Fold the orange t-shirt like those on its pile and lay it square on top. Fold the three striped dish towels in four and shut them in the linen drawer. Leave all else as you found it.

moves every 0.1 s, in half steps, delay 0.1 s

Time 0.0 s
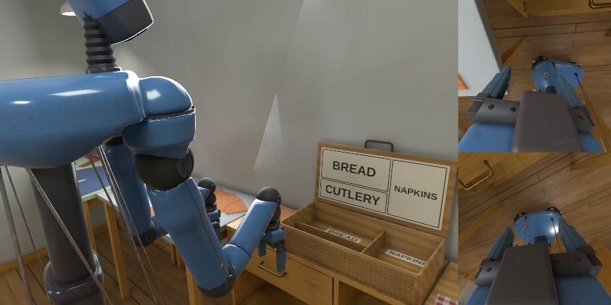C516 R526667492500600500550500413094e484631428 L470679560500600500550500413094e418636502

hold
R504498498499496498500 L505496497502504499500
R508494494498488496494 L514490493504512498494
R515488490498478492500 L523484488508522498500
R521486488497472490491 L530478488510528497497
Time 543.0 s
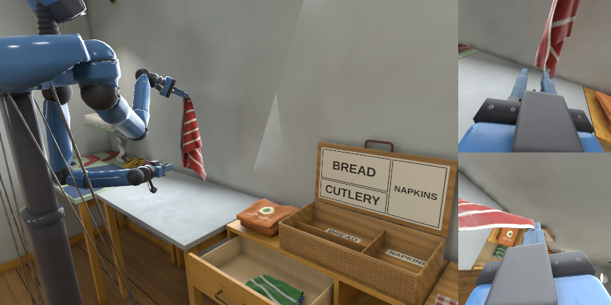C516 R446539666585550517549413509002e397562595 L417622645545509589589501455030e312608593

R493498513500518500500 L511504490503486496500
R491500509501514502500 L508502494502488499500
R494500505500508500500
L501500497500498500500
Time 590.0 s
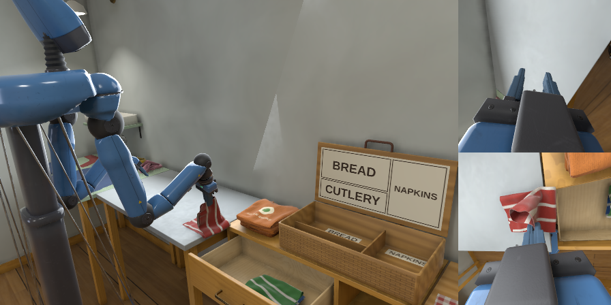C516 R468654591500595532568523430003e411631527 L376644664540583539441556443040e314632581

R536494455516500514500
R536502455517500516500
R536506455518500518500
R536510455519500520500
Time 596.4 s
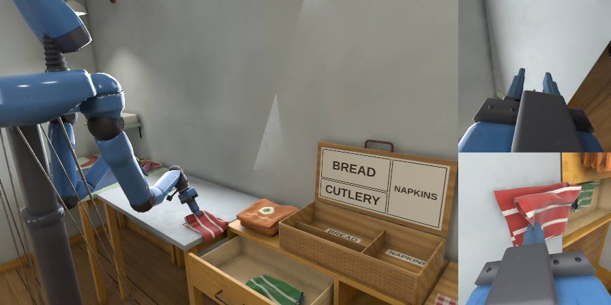C516 R451678612543586473561451438003e406626550 L376644664540583540441556443040e314632581

R494512510484502486500
R493510508482500487500
R492506506482500487500
R492504506484500486500
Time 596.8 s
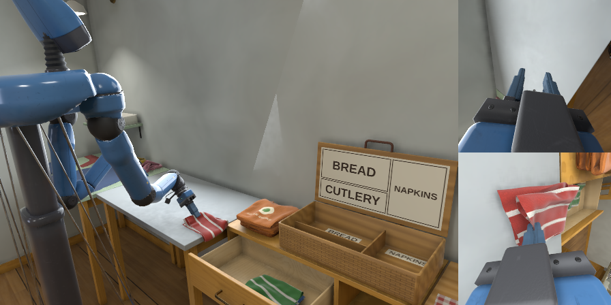C516 R450681614552576461554436446003e405622559 L376644664540583540441556443040e314632581

R494504505484502486500
R494504505484502486500
R494502505484500486500
R493500504488500488500
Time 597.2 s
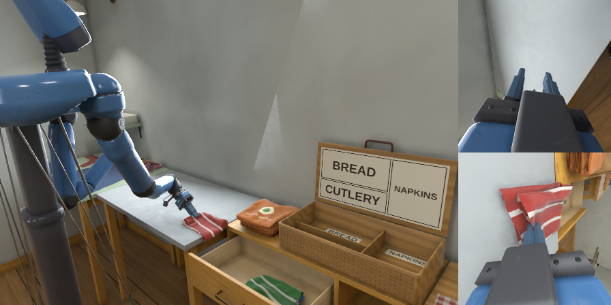C516 R449682615559566453546425453003e404618566 L376644664540583540441556443040e314632581

R496498502492500493500
R498498501496500496500
hold
hold
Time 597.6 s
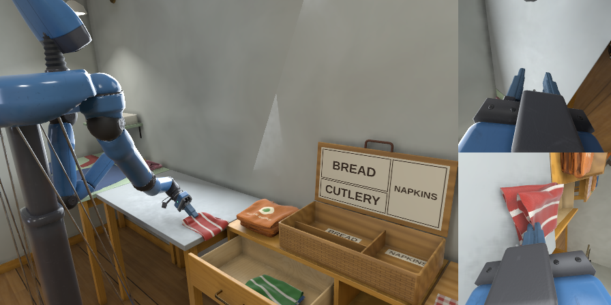C516 R448682615562560449542420457003e403613573 L376644664540583540441556443040e314632581

R500496500500500500519
R498492501
R489490510
R478490520
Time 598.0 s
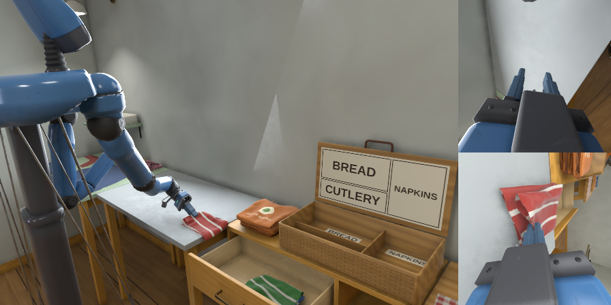C516 R447681615562560449542420457003e403613572 L376644664540583539441556443040e314632581

R475490526
R477492525
R485494514
hold
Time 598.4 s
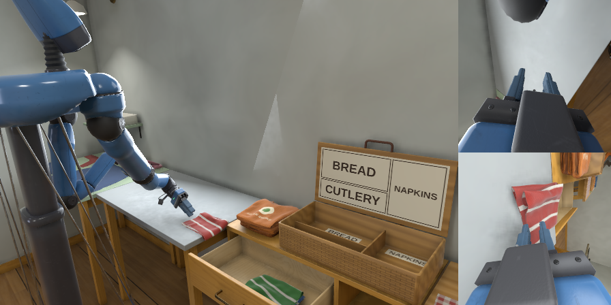C516 R442679621562560449542420457022e401608579 L376644664540583540441556443040e314632581

hold
hold
hold
R504488498504500504503
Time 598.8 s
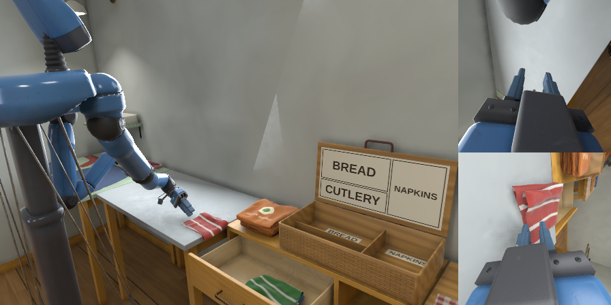C516 R442679620562560449542420457022e401607579 L376644664540583540441556443040e314632581

R508476494511498508500
R512470488515496508505
R513464482519496511500
R516460479520496513504
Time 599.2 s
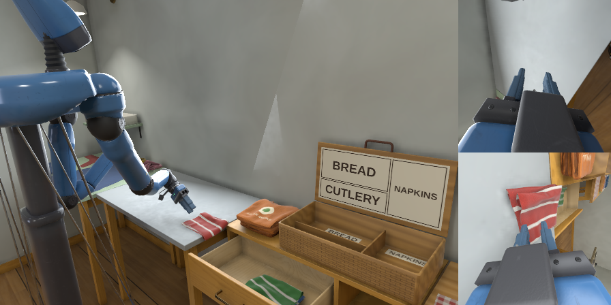C516 R444672619558570458549429450027e402619565 L376644664540583539441556443040e314632581

R520464477523496515500
R523470475527494518500
R528478471526496521500
R531488469524500522503
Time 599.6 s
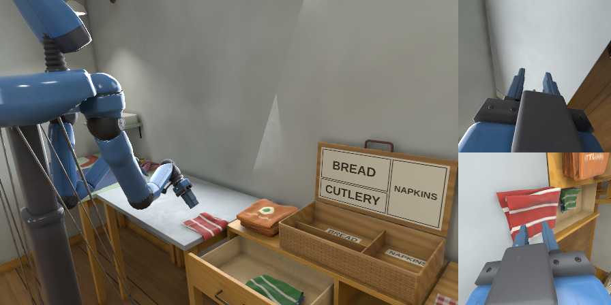C516 R449665613548584475560447439031e404626550 L376645664540583539441556443040e314632581

R534492465525500523500
R535494463525500523500
R535494463525500523500
R537496462525500523503
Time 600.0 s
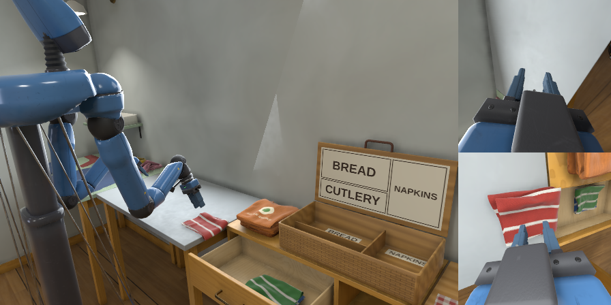C516 R456664606534594490566469432034e407629542 L376644664540583539441556443040e314632581

R537496462523500524500
R535496463523500524500
R536498464525502523500
R534498465525502523504
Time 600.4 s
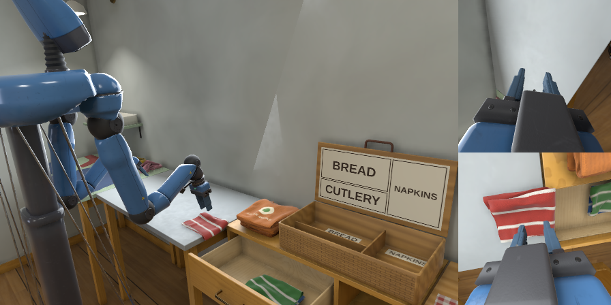C516 R465663597513599511570499428037e410631532 L376644664540583539441556443040e314632581

R530500467523500524500
R528502471523500524503
R526504471523500524500
R525508470523498524503
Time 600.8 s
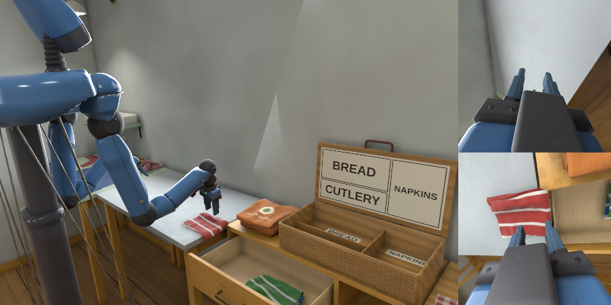C516 R471663591497596527568522430044e413631528 L376644664540583539441556443040e314632581

R524516468523498524500
R522520469523500524503
R521524470523500524500
R520528472523500524503
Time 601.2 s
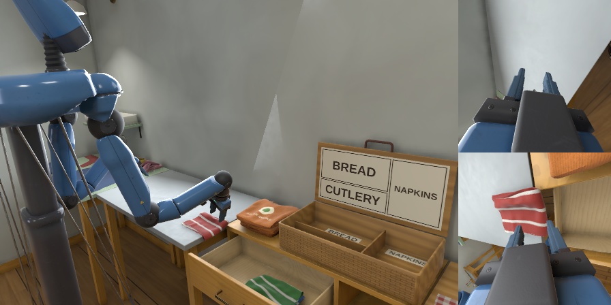C516 R476667584478587544562547437050e417631526 L376644664540583539441556443040e314632581

R515532477523500524500
R511534481523500524500
R505540488523498524500
R497544499521498525500
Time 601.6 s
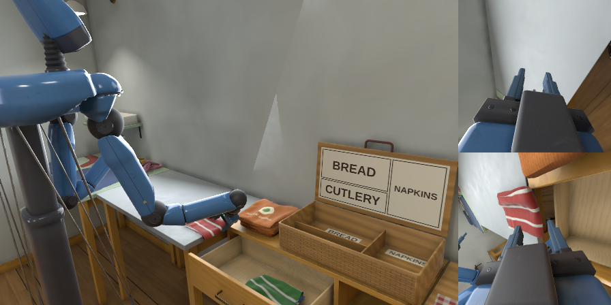C516 R479675579462572559551569448053e424629523 L376644664540583539441556443040e314632581

R485548514521498523500
R473552527517498521500
R463542538512498516500
R456524546510498511500
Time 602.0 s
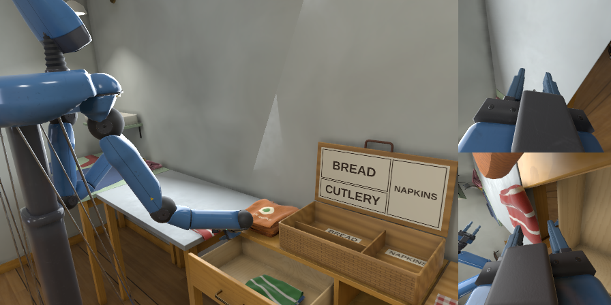C516 R474686585449553568537585462053e432626525 L376644664540583540441556443040e314632581

R460512540505498506500
R468504529501500502500
R483500515
R496498504
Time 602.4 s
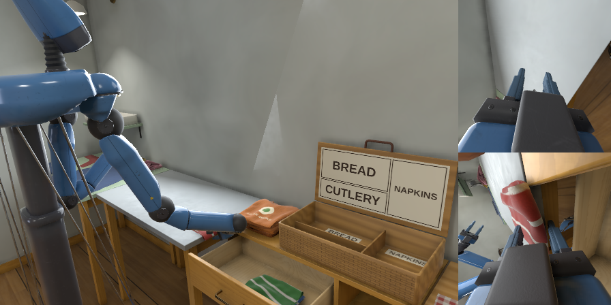C516 R467688591447550569535586464053e430627527 L376644664540583539441556443040e314632581

hold
R500500500
R500500500500500500493
R502494499
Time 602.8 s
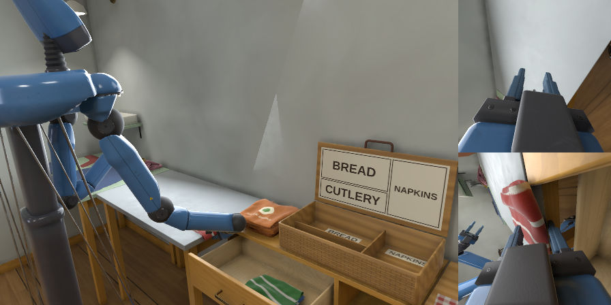C516 R467688591447550569535586464053e429627527 L376644664540583540441556443040e314632581

R503486496500500500485
R502484495
R503482496500500500489
R502482499
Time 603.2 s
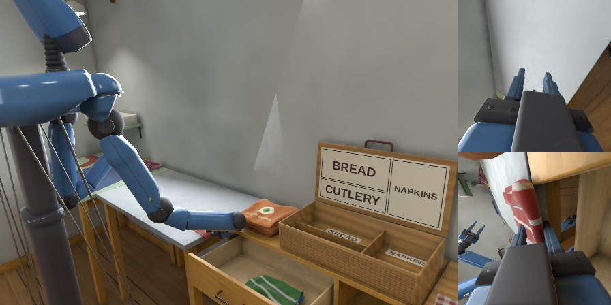C516 R468686590448550569535586463033e428627526 L376644664540583539441556443040e314632581

R502484499500500500494
R500486500
R498488501500500500492
R498496501
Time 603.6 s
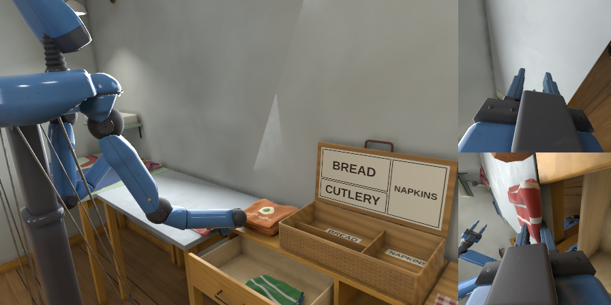C516 R468682591448550569535586463018e427628526 L376644664540583540441556443040e314632581

R498502501501500502483
R500506500
R501510497
hold
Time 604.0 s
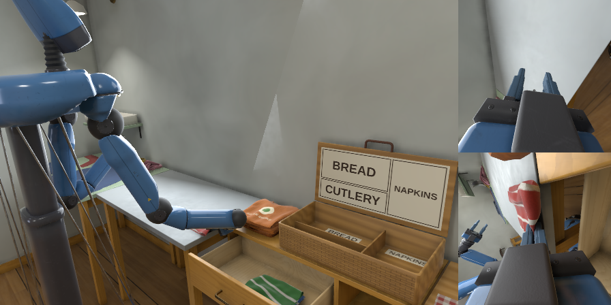C516 R468683591447550569534587464007e427627526 L376644664540583540441556443040e314632581

R502502499
hold
hold
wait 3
R506488490497502495500
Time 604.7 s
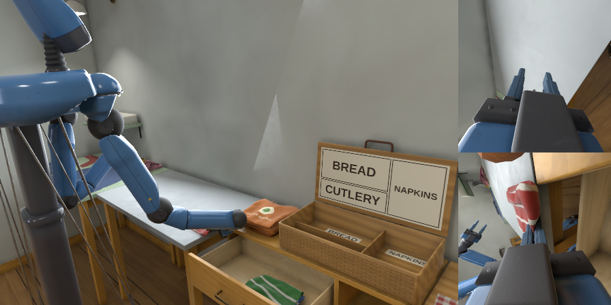C516 R468684590447550569534587464007e428627526 L376644664540583540441556443040e314632581

R515474477495504489500
R522464462492506484500
R527456455488508481500
R530454452487508478500
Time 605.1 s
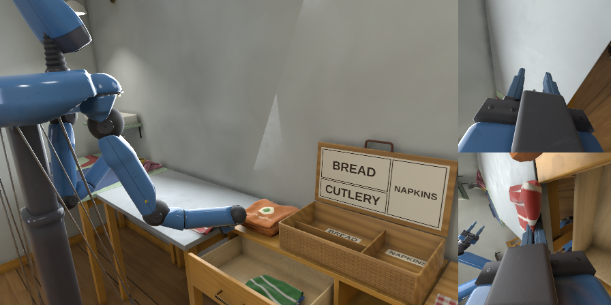C516 R472677584455558568541581458007e422630522 L376644664540583539441556443040e314632581

R530456452486508476500
R529456454483506475500
R527458455479504477500
R525460456479502477500
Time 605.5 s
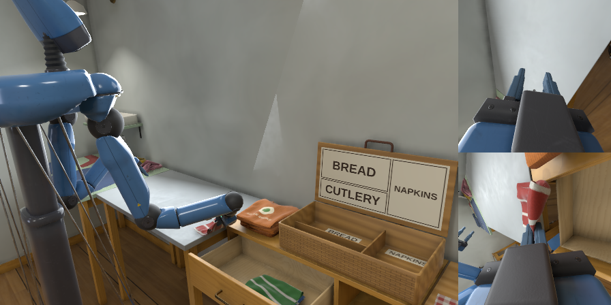C516 R479667574472573562553566446007e418631520 L376644664540583540441556443040e314632581

R526462458480502474500
R528468457479502475500
R529474454479502477500
R533482454479502477500
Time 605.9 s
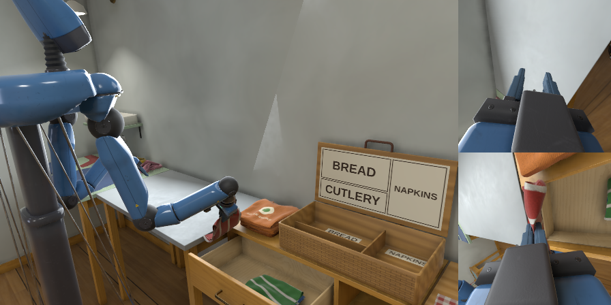C516 R485659564488586550562546436007e417631520 L376644664540583540441556443040e314632581

R537488453477500476500
R539490449477500476500
R540492446478500478500
R542494446476500478500
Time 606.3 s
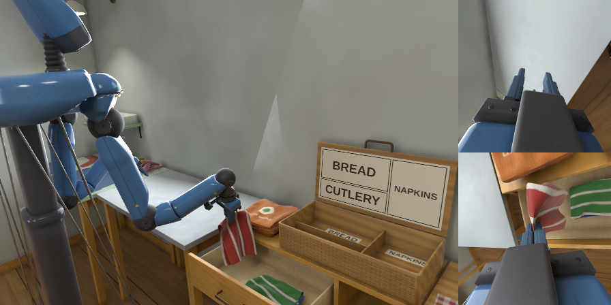C516 R494657553505594535568522430007e418631519 L376644664540583539441556443040e314632581

R547494446475500477500
R547494446475500477500
R548496445475500477500
R550496444476500478500
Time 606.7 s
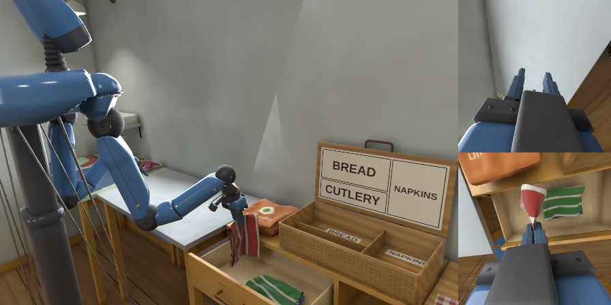C516 R504656540521596517570497429007e419631519 L376644664540583540441556443040e314632581

R551498446476502478500
R553502445474502479500
R556504443473502482500
R558506442472504485500
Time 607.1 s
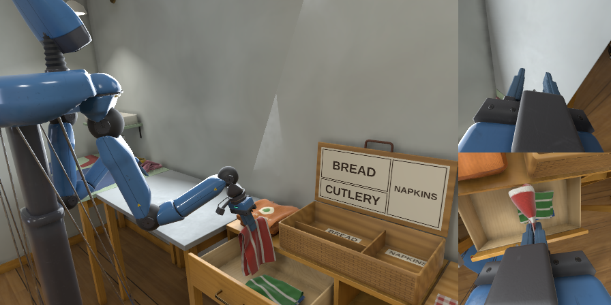C516 R514656529534594501568476430007e421630519 L376644664540583540441556443040e314632581

R556508443472504485500
R557510445472504485500
R557512445472504485500
R558512446473504487500
